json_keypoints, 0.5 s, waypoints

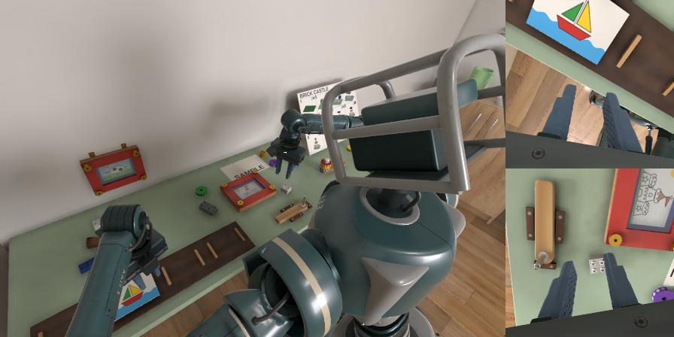R 407 -116 145, 2 1 -100, 94 35 2, 31. L 298 404 132, -1 0 -100, 31 -95 -1, 31. Base. Camera -73 397 726, 61 -47 -64, -58 -81 5
{"right": {"points": [404.6, -116.9, 265.4, 383.3, -124.4, 144.9, 430.6, -106.8, 146.0]}, "left": {"points": [299.6, 403.5, 251.5, 305.7, 379.8, 131.4, 290.1, 427.9, 131.7]}, "base": [0.0, 0.0, 0.000]}

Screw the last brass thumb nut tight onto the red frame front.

{"right": {"points": [400.3, -117.2, 269.8, 378.2, -124.7, 149.4, 425.6, -107.1, 150.2]}, "left": {"points": [300.1, 403.4, 252.1, 306.2, 379.7, 131.9, 290.6, 427.8, 132.2]}, "base": [0.2, -0.1, 0.000]}
